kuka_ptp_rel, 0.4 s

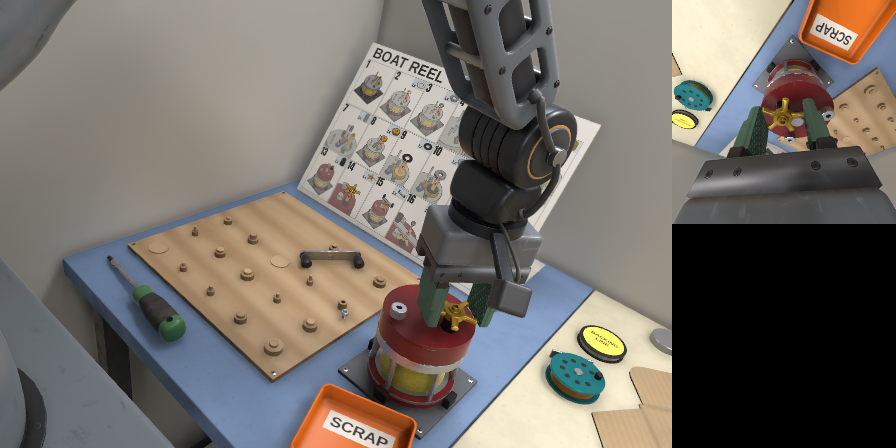R joints 18 35 107 0 39 -68, 483 -141 123, 0 0 -100, -77 64 0, 45. Torso joints 519. Base. Camera 58 -277 455, 70 49 -52, 64 -75 15

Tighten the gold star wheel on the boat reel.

PTP_REL {A1 -0.09, A2 0.08, A3 -0.14, A4 0.11, A5 0.11, A6 46.18}
GRIP(42.5)
